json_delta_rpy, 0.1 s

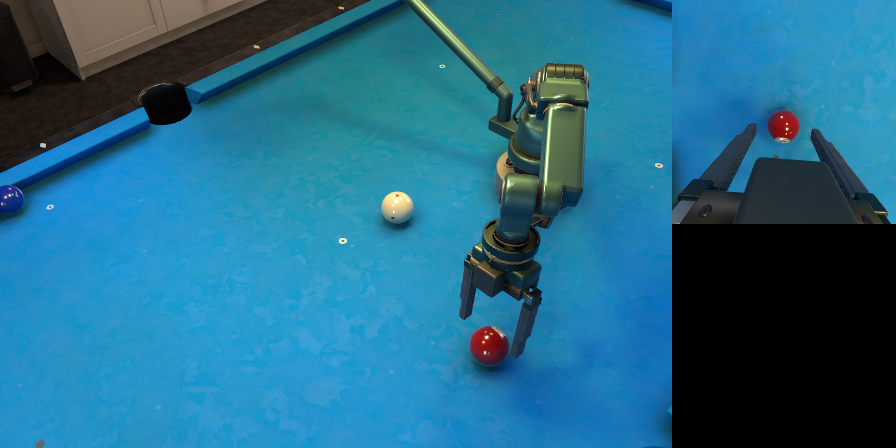R 359 186 70, 10 0 -100, 0 -100 0, 80. Camera 850 514 815, -44 -59 -68, -75 65 -8

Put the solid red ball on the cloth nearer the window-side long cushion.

{"arm": {"position": {"x": 0.0, "y": 0.0, "z": -9.4}}}
